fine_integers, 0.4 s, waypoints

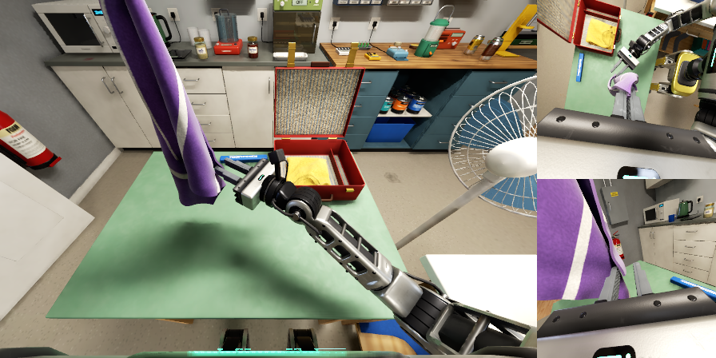R 428 106 218, 53 85 0, 85 -53 0, 24. L 387 168 541, 0 -42 -91, -100 0 0, 3. Base. Head 0 49. Camera 118 0 526, 66 0 -75, 0 -100 0
42846,10585,21839,-16049,-8906,-16033,2446,38702,16810,54106,19805,-19830,4386,286,0,0,0,-12,8486

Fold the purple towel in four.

43328,11354,21879,-16051,-8905,-16035,2446,38701,16814,54124,19822,-19810,4399,45,-19,0,0,-8,8485
